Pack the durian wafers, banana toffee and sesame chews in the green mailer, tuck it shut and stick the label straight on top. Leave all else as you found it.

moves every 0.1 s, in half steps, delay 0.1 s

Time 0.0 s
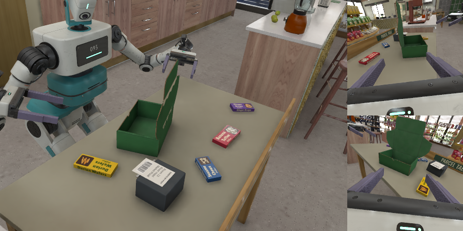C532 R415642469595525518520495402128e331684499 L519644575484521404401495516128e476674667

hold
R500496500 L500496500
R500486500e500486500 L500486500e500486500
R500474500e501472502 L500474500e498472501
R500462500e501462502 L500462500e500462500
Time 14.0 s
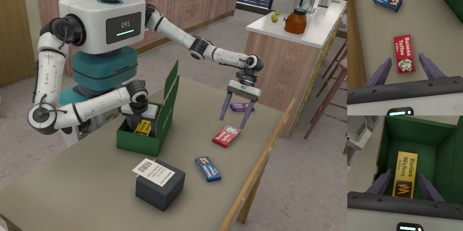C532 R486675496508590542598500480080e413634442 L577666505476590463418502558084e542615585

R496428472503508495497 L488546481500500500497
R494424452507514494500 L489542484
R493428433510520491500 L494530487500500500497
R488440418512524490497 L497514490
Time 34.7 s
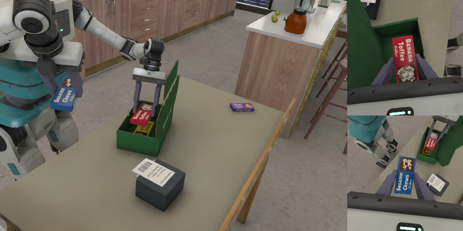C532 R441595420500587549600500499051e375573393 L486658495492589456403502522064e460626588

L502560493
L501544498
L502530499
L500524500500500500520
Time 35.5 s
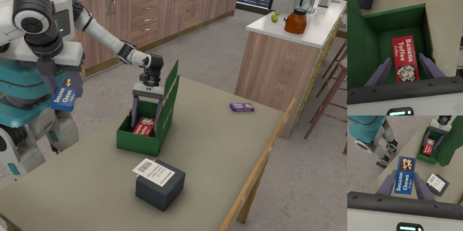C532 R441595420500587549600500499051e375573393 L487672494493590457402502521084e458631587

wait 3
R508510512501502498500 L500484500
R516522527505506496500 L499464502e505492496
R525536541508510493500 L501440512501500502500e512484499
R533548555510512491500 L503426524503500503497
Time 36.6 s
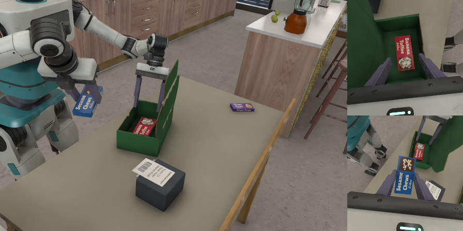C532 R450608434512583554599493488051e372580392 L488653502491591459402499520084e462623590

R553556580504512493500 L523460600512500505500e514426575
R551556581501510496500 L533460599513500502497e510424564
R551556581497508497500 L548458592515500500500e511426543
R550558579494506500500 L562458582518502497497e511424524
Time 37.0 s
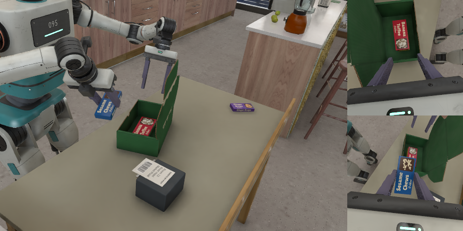C532 R462621454522580556597488479051e378584393 L493642525487593467402492519075e465609605

R550558577490504501500 L574456568519502492500e516416504
R550558577488504501500 L583454557519502488497e515422487
R547560576485502505500 L583458542517502489500e516430470
R544562572483502507500e553500530 L572466525516502489497e513442461
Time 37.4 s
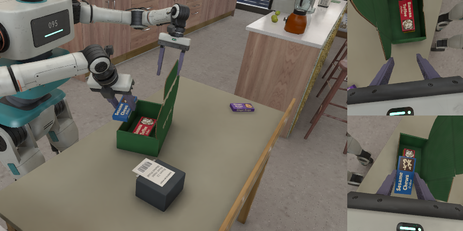C532 R473634471523584549596488477051e394585399 L509632541491598480402495519069e468592607

R539560561483500507500 L549482502514502490500
R534552551481498508500 L525496486510502491497
R525540536485500506500 L511502486
R515526523490500503500 L505500494501500498497
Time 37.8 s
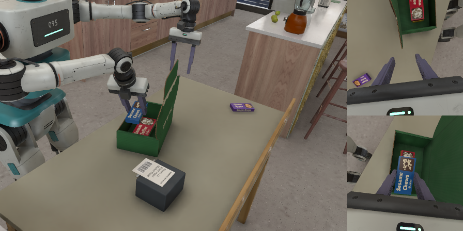C532 R481647485517591539597490479051e411585412 L520627542497599489402499521063e470583599

R507512510 L499500496
L499500498500500500497
R500500500
L500500500500500500497
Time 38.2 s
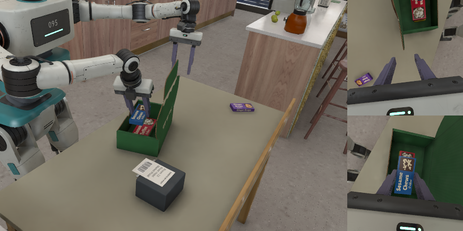C532 R484651488516592535597491479051e415586417 L520627542498599490402500521057e470583598

hold
L500500500500500500497
hold
L500502500500500500497
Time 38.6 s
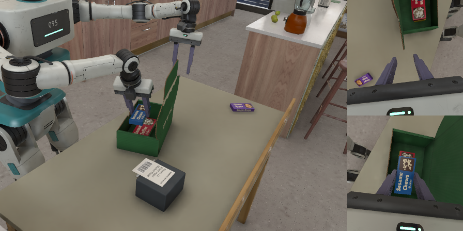C532 R483651488516592535597491479051e415586416 L520627542498599490402500521051e470583598

hold
L500500500500500500497
hold
R503504503 L500500500500500500497
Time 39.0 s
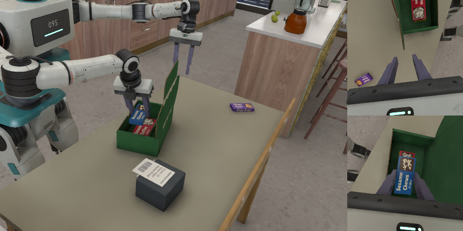C532 R483651488516592535597491479051e415586416 L520628542498599490402500521045e470583598

R507516510497500503500
R512532519493500504500 L500500500
R517548528491500505500
R517554528493500504500
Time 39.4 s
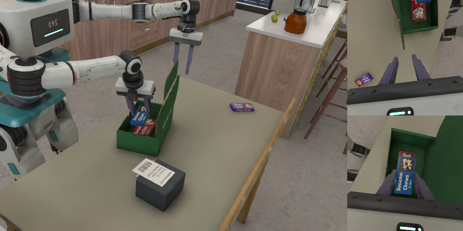C532 R485654490515593532597492479051e418587420 L520628542498599490402500521042e470583598

R513550521496500501500
R507538510498500499500 L500500500500500500497
R502528506
R501520502500500500520
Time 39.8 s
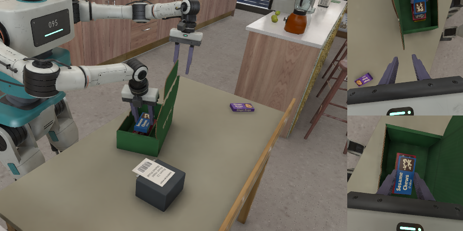C532 R488664495513595529598493480051e422591427 L520628542498599490402500521042e470583598

hold
hold
hold
hold
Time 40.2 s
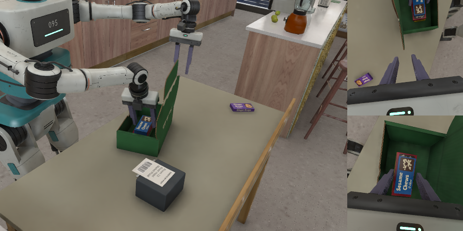C532 R488667495513595529598493480068e423592428 L520628542498599490402500521039e470583598

hold
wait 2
R500484500
R499466496
R495446485499500502500
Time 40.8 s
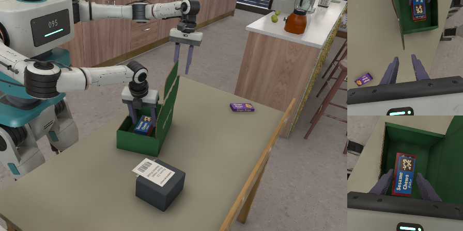C532 R488665495513595529598493480071e423592427 L520628542498599490402500521039e470583598

R490434467498502507469
R481434443496504514500
R472444421494504521500
R470460407494504521500
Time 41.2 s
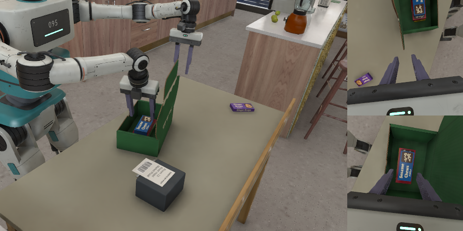C532 R485652486507596526597499478071e421585424 L520628542498599490402500521039e470583598

R473474400493504519500
R480476395494502514500
R490470397493502511500
R510462401491500505500
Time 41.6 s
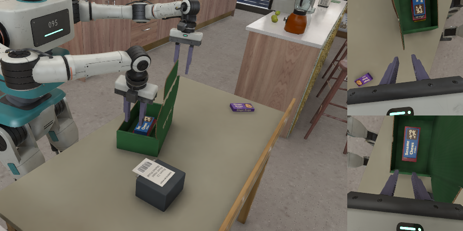C532 R480645464495597522596510475040e415581417 L520628542498599490402500521039e470583598

R527456409490498501500
R545450420491496497500 L500500500
R557448431489496493500
R561450445491496490500
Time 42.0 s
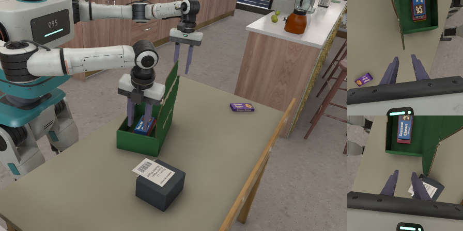C532 R487635445496599516597508476040e416576418 L520627542498599490402500521039e470583598

R558460462491494490500
R545476485491496492500
R530490504494498495500
R517498508497498497500
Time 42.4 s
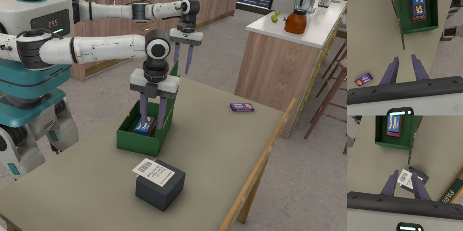C532 R497628438500599511598502479040e422572428 L520627542498599490402500521039e470583598

hold
R500500500499500498500
hold
R500500500
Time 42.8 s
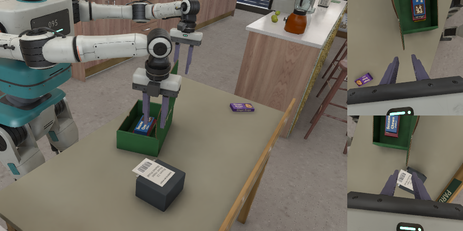C532 R498628439502599510598500480040e423572430 L520627542498599490402500521039e470583598

R501502502 L499500498
R503504512496500501500 L497504488504500499500
R505506526494500502500 L495508474506500498500
R509510539490500503500 L493510462510500497500
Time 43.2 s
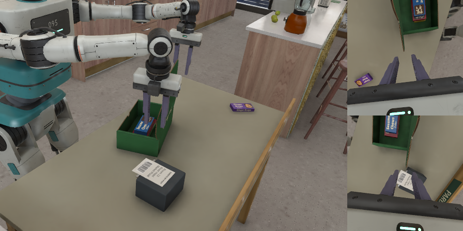C532 R499628441501600508598500480040e423572430 L520628540498600492402500521039e471583597

R509512543488500501500 L491512457512500499500
R507512539490500501500 L493510461510500499500
R506506527492500502500 L493506471508500498500
R504504513496500501500 L495502485
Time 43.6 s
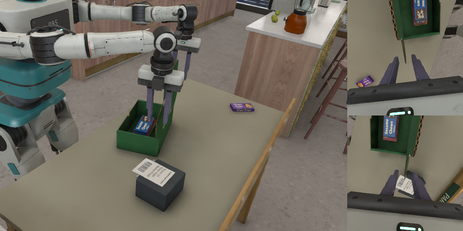C532 R500630449500600501598500480040e426572436 L518630531499600499402499520039e472583588

hold
R500500500
R500500500500500500460 L500500500500500500461
hold
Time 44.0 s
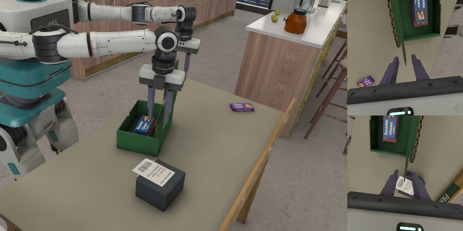C532 R501631450500600500598500480040e427572439 L518630530500600500402500521039e472582586

hold
hold
hold
hold
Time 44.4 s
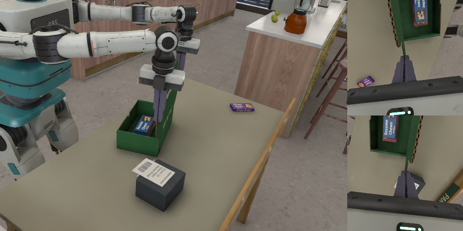C532 R501631450500600500598500480002e427572439 L518630530500600500402500521002e472582586

hold
R496500501500506500500 L498500501500494500500
R495500504500512500500 L496500499500488500500
R491500505500520500500 L491500498500480500500e498492509
R489500505500528500500 L487500500500472500500e498488513
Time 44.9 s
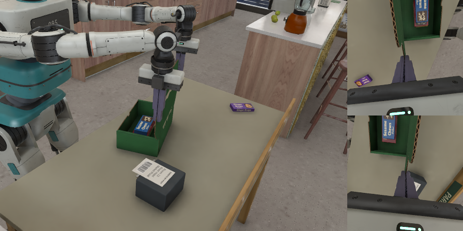C532 R500631450500600500596500473002e427572438 L517630531500600500401500514002e472583587

R486500508500534500500e489490484 L483500499500466500500e498492515
R484500509500536500500 L483500499500464500500
R484500511500538500500 L482500497500462500500
R486500510500540500500 L482500495500460500500
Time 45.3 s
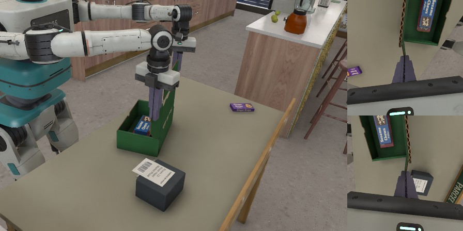C532 R497631452500600500587500450002e425570434 L514630531500600500401500489002e472581590

R487500512500540500500 L482500495500460500500
R487500514500538500500 L483500492500462500500
R487500514500538500500 L483500492500462500500e498488507
R487500514501538502500 L483500491500462500500e499484502
